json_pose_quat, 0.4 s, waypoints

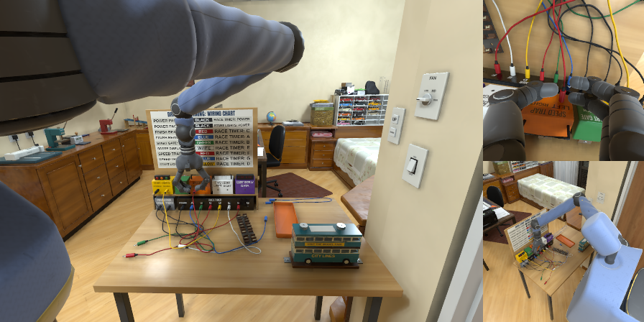R 782 -243 130, 8 -1 -100, -2 100 -1, 17, tips 0 -20 158, 15 19 160, -15 19 160. Base. Camera -121 -425 556, 95 -4 -31, -5 -100 -2
{"arm": {"position": [0.782, -0.243, 0.130], "rotation": [0.038, -0.013, 0.999, -0.005], "gripper": 0.017, "thumb": [0.000, -0.020, 0.158], "index": [0.015, 0.019, 0.160], "middle": [-0.015, 0.019, 0.160]}, "base": [0.000, 0.000, 0.000]}

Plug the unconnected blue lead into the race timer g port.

{"arm": {"position": [0.730, -0.308, 0.143], "rotation": [0.065, -0.160, 0.985, 0.010], "gripper": 0.008, "thumb": [0.000, -0.018, 0.158], "index": [0.015, 0.017, 0.159], "middle": [-0.015, 0.017, 0.160]}, "base": [0.000, 0.000, -0.001]}
